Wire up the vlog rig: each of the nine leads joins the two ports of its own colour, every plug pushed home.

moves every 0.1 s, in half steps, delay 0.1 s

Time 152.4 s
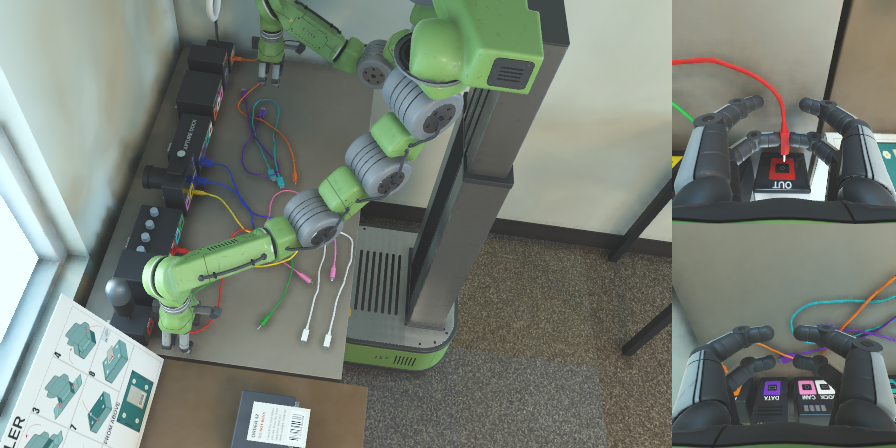C555 R476816589500600500489500401018t519483631i518517630m482517631r482482630e546778567 L439829399499600500489500401038t519523642i518469647m482490628r482511629e507767437

L505498520 B500509500
L503498523 B500512500
L504498524 B500514500
L505500526 B500514500
L504500524 B500513500
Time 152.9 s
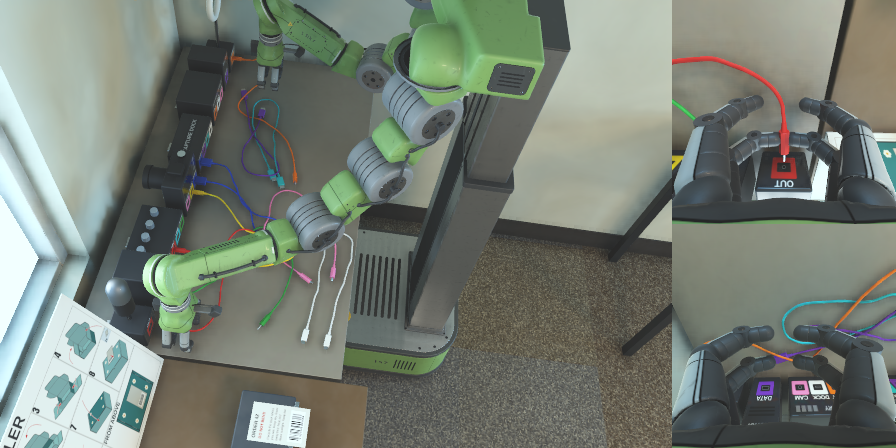C555 R475816583500600500489500401018t519483631i518517630m482517631r482482630e545778561 L439829400499600500489500401038t519523642i518469647m482490628r482511629e509769435

L504498524 B500512500
L503496521 B500509500
B500505500
L502498505
hold
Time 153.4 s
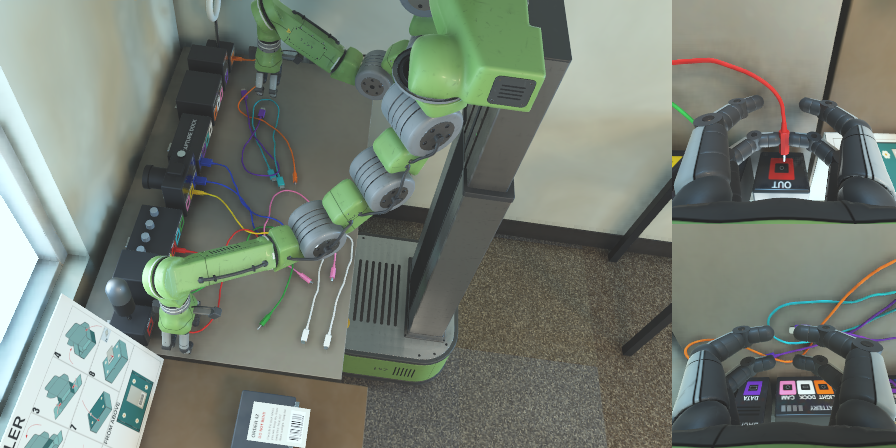C555 R475816579500600500489500401018t519483631i518517630m482517631r482482630e545778557 L439829399499600500489500401038t519523642i518469647m482490628r482511629e509770433

hold
hold
hold
L494502501499502494500
L487502501500504489500
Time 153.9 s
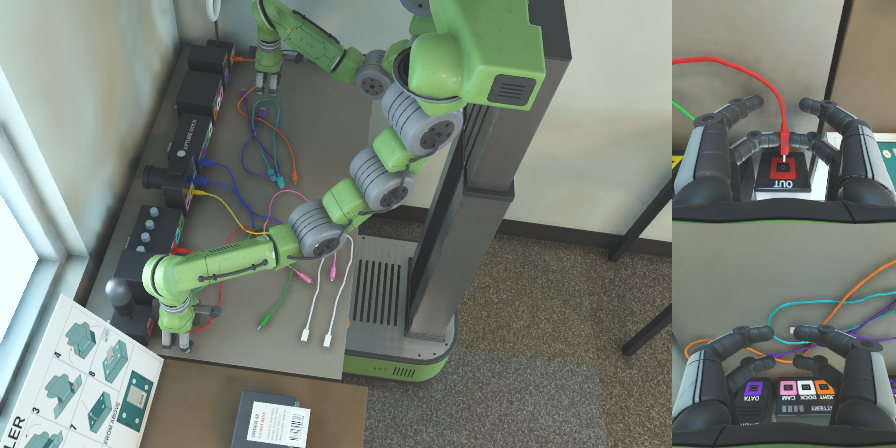C555 R475816579500600500489500401018t519483631i518517630m482517631r482482630e545778557 L439829400500600500489500401038t519523642i518469647m482490628r482511629e508770432

L482500504500504489500
L484500503499504492500
L486500504499502494500
L488498503
L488498503
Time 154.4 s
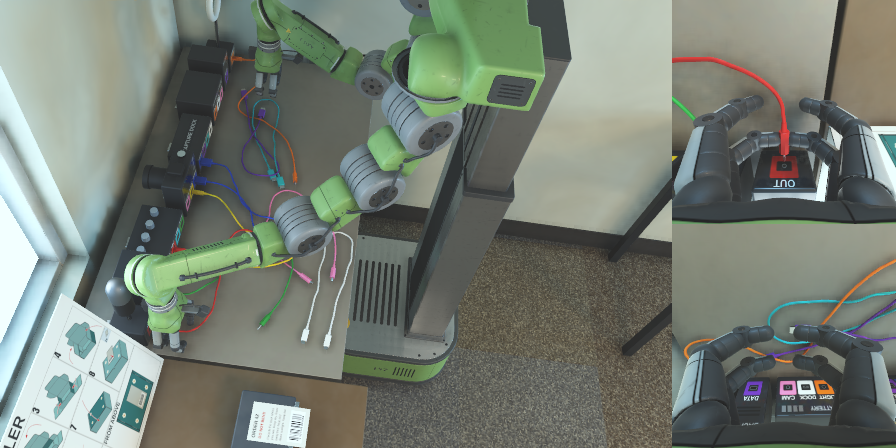C555 R475816579500600500489500401018t519483631i518517630m482517631r482482630e545778557 L435830400508600499486500401038t519523642i518469647m482490628r482511629e501765431

L487496501
L487496501
L490496502
L488494503499500503500
L486494504
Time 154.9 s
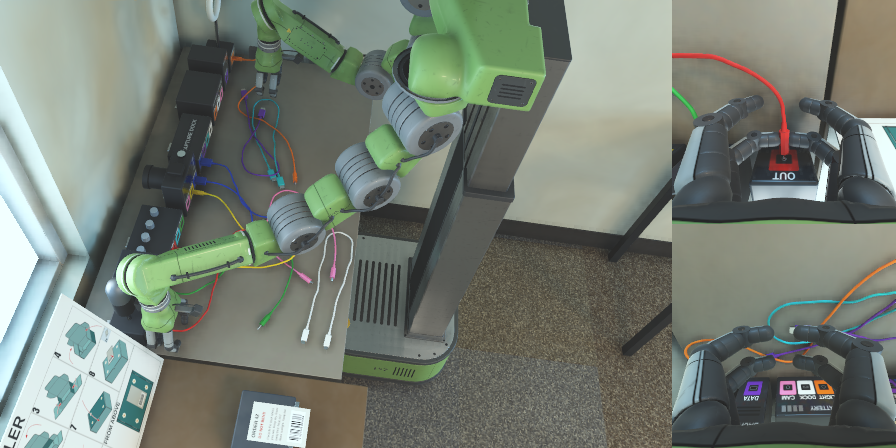C555 R475816579500600500489500401018t519483631i518517630m482517631r482482630e545778557 L432830400508600500486501401038t519523642i518469647m482490628r482511629e498763430

L486494502
L486494502
L481492502
L479490503
hold
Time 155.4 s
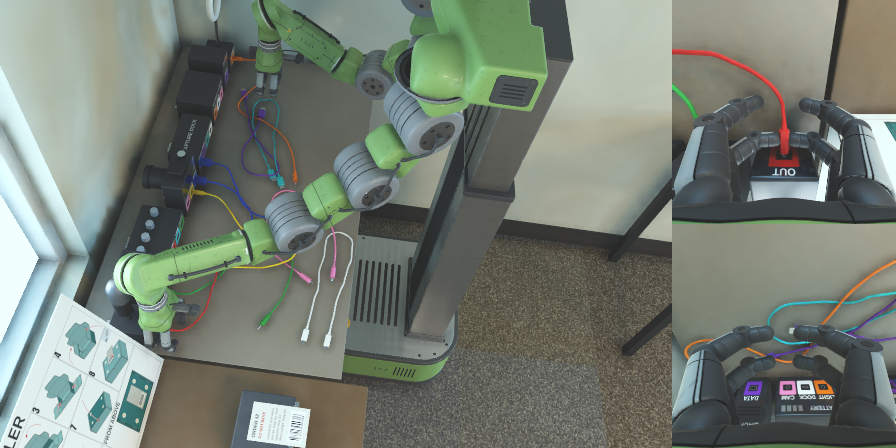C555 R475815579499600500489500401018t519483631i518517630m482517631r482482630e545778557 L431830400508600500487501401038t519523642i518469647m482490628r482511629e496761430

hold
L478490501
L477490502
L475490502
hold
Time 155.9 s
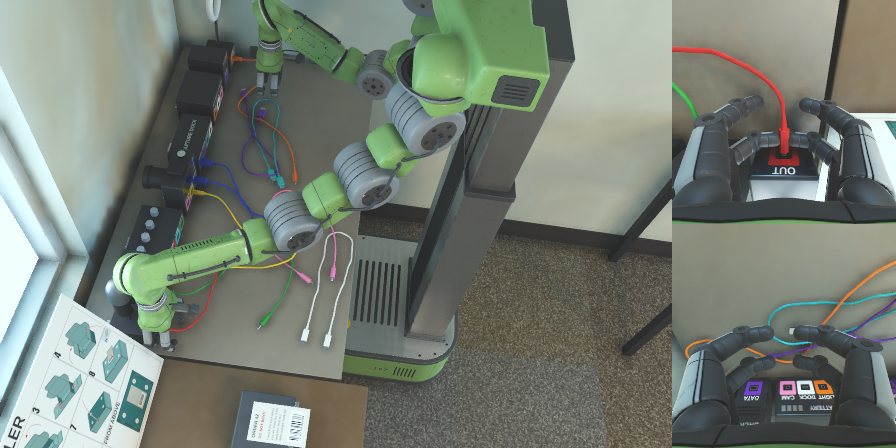C555 R476815579499600500489500401018t519483631i518517630m482517631r482482630e545778557 L430830401508600500487501401038t519523642i518469647m482490628r482511629e496761430

hold
hold
L475490502
L473488503
hold
hold
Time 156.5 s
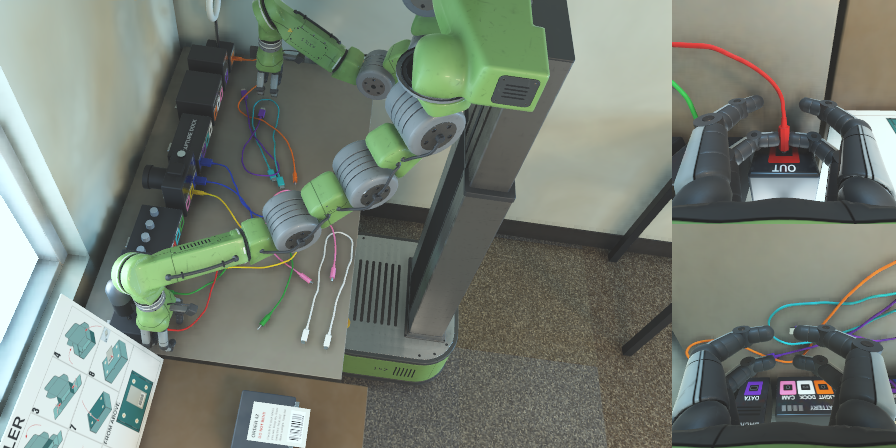C555 R475815579499600500489500401018t519483631i518517630m482517631r482482630e545778557 L429830401508600500487501401038t519523642i518469647m482490628r482511629e495760430

hold
L484490503
hold
hold
L494492501t500499499m500524484r500475483
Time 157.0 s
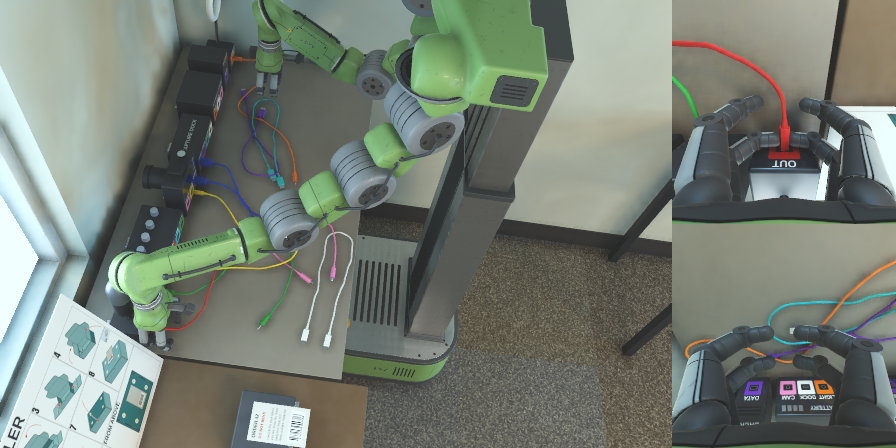C555 R475815579499600500489500401018t519483631i518517630m482517631r482482630e545778557 L428830401507600500487501401038t519523642i518469647m482491628r482511629e494759430

L504492500m500510496r500490496
L504492500t500501500i500499500m500501500r500499500
Lt500503500i500498500m500500499r500500499
L503494501t500504501i500497501m500499499r500500499
Lt500504500i500497501m500499499r500500499
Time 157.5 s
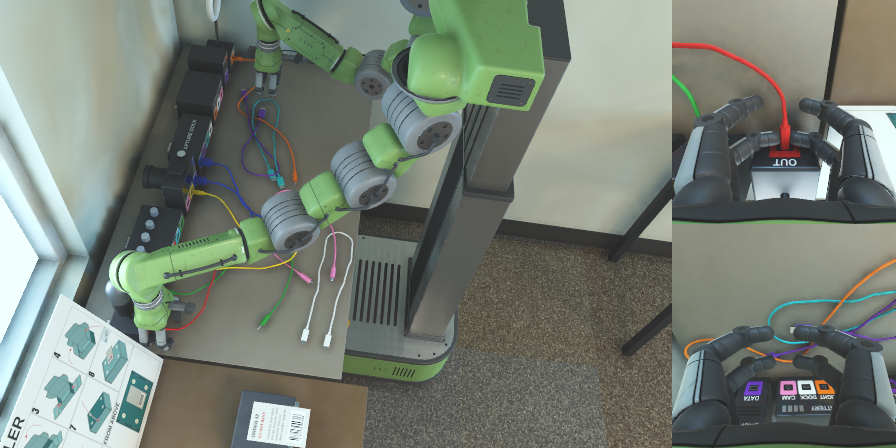C555 R475816579500600500489500401018t519483631i518517630m482517631r482482630e545778557 L428829401507600499486500401039t519524641i518469647m482489630r482513631e496761430

L503496501t500506496i500490500m500491499r500507499
L503496501t500508494i500481500m500479500r500519499
L503494501t500508494i500478499m500477503r500525501
L503490501t500505496m500485504r500524502
L503484501t500501498i500493499m500494503r500518502
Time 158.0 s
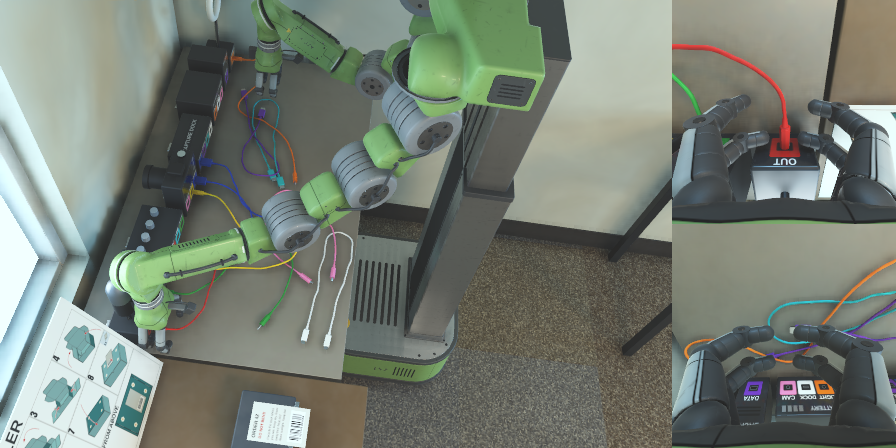C555 R475816579500600500489500401018t519483631i518517630m482517631r482482630e545778557 L429829401507600499486500401066t519533636i518451648m482472630r482528631e496761430

L503480501t500499499i500499499r500511501
L503478501t500499499i500502499r500498501
L504478500i500503500r500491501
L506470499501500502500i500503500r500490501
L511460500500500504500i500504500
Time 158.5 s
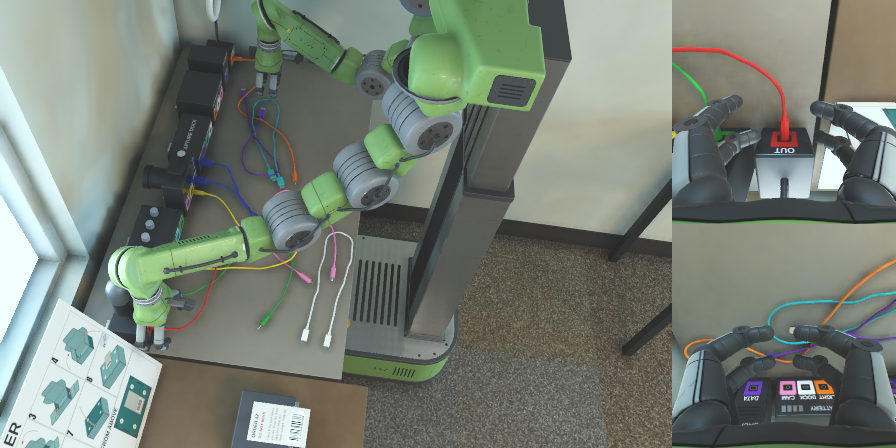C555 R475816579500600500489500401018t519483631i518517630m482517631r482482630e545778557 L429824401507600499486500401071t519534634i518446647m482466633r482539633e497761430

L517444499501500506500i500504500
L520434500501500508500i500505500
L515444500501500508500i500505500
L512462501501500506500i500505500
L507482501i500505499
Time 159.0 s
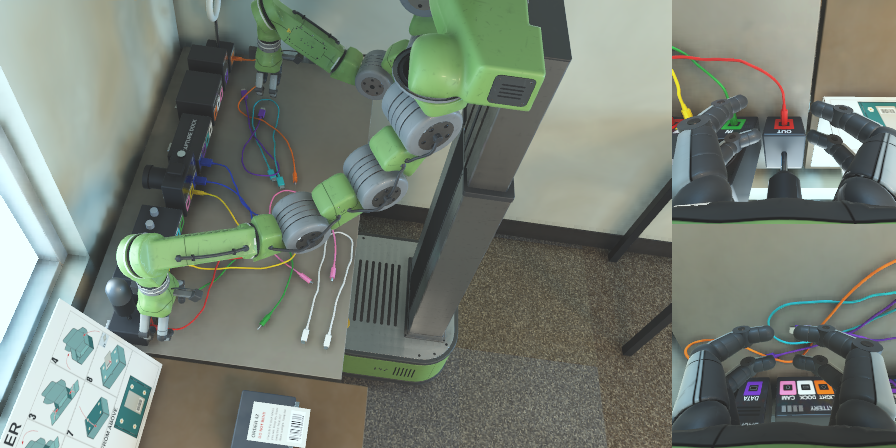C555 R475816579500600500489500401018t519483631i518517630m482517631r482482630e545778557 L432811400501600500486500401066t519534633i518452647m482466633r482535634e501762431

Li500505497
L502498499i500505496
Li500504495
R503498501500502500500t500497500i500503500m500503500r500497500 L504498500i500502497m500503497r500497497
R500498500500512500500t500496500m500504500 L521498502t500494497i500506491m500509497r500491497
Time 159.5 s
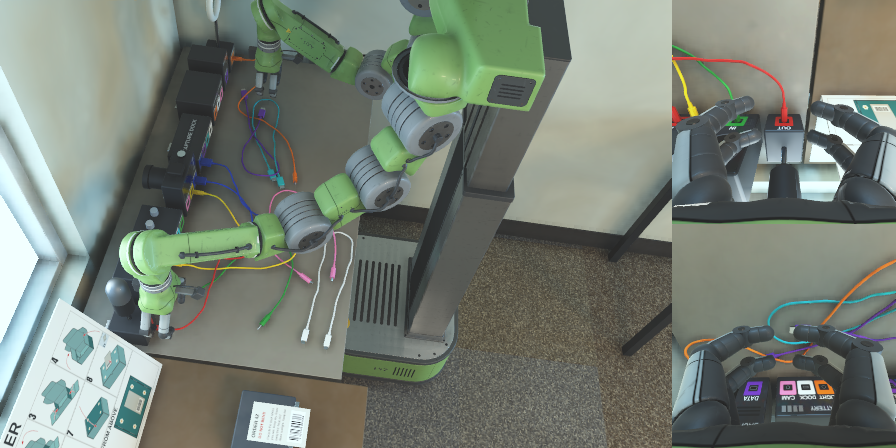C555 R475816579500600500489500401019t519483631i518517630m482517631r482482630e545777557 L433809400500600500486500401057t519534633i518461642m482466633r482535634e502762431

R497500497500526500500m500503500e494498501 L545498502t500490497i500511489m500512498r500488497
R492500488500552500500 L581498501500498500500i500511491m500511499r500489499
R491498480500572500500 L612498500t500495500i500510496m500505500r500495500
R492498473500586500500 L632500502t500497500m500505500r500495500
R491498471500590500500 L635500503501498497500t500494500i500505500
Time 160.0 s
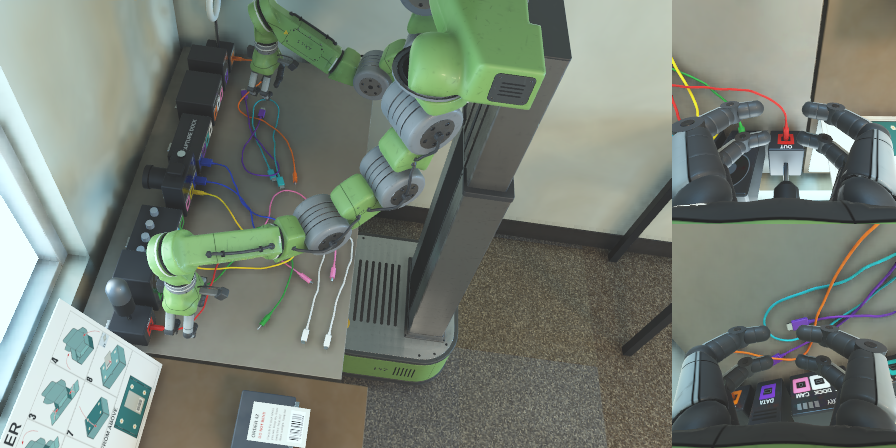C555 R473816577500600500457500410025t519479631i518520631m482520631r482480631e544778557 L447809400499600500487500401036t519525631i518473631m482478630r482522631e514767434

R491500471498592501500 L631504503501498497500t500496500i500505500r500497500
R488500473498592501500 L617508502501498497500i500505500
R488502473500592500500 L585520504t500501499i500503499m500503499r500497499e565496532
R489508474500590500500 L549530502t500495497i500510495m500510495r500489495
R493522479500574500500 L521530502t500500499i500502499m500501499r500499499
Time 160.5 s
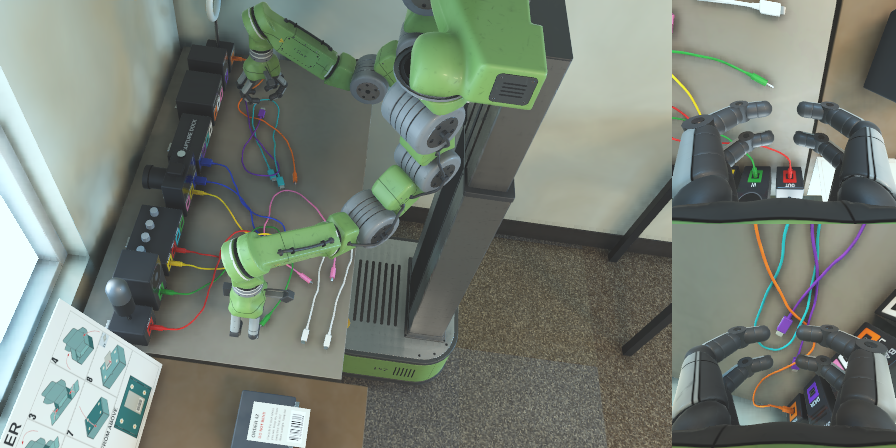C555 R470816568500600501403501476025t519479631i518520631m482520631r482480631e540781555 L478812401499600500489500401023t519520630i518481630m482483630r482518630e539771444

R495532485498554501500 L507522501t500495498i500508497m500506497r500494497
R500530491498530501500 L503512501t500501502i500496503m500494503r500506503
R502520495499512503500
R502508499501502502500
R503502501
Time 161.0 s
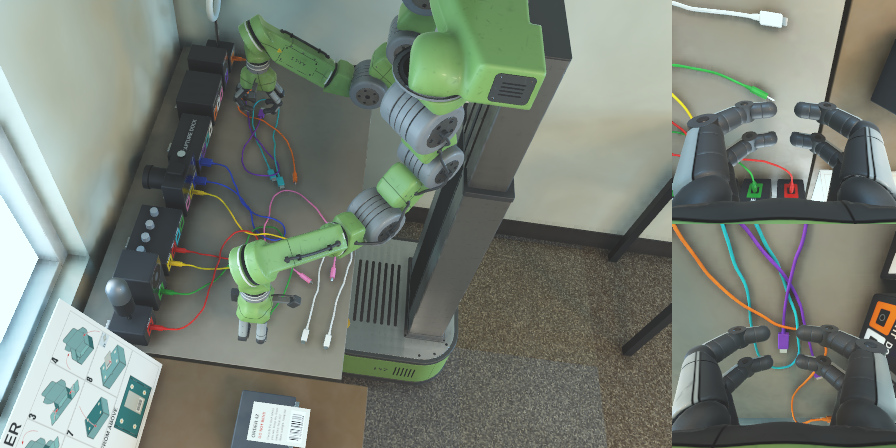C555 R469823565500600500401500510025t519479631i518520631m482520631r482480631e542784555 L479816401500600500489500401019t519518630i518483630m482483630r482517630e540773444

R503498501500500500500
hold
hold
R501510502500502500500
R503520501500504500500
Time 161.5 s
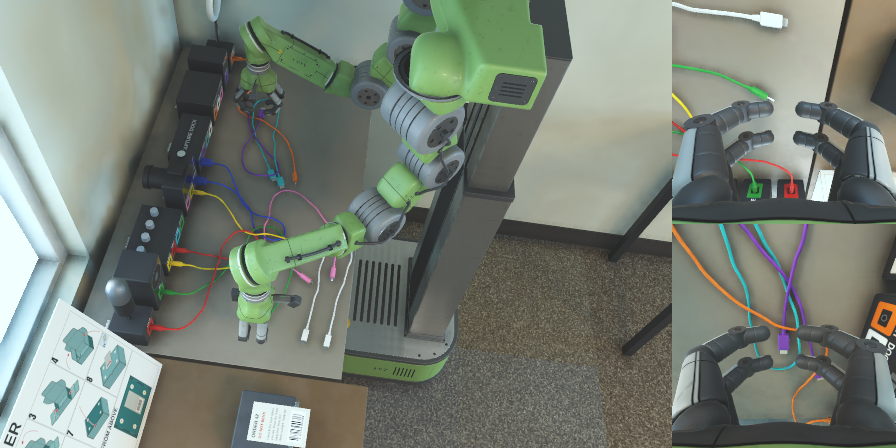C555 R469823565500600500401500510025t519479631i518520631m482520631r482480631e542784555 L480816401500600500489500401021t519518631i518481631m482481631r482519631e540773444

R503538503500506500500
R503548501
R503546501
R504532500
R507518501
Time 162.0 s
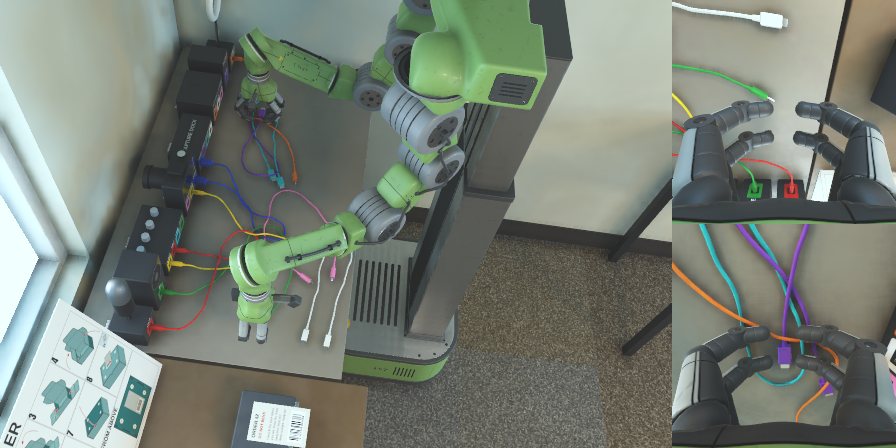C555 R469833566500600500401500513025t519479631i518520631m482520631r482480631e544785554 L480816401500600500489500401021t519518631i518481631m482481631r482519631e540773444

R511510500
R511506500
R509508500
hold
R506506499
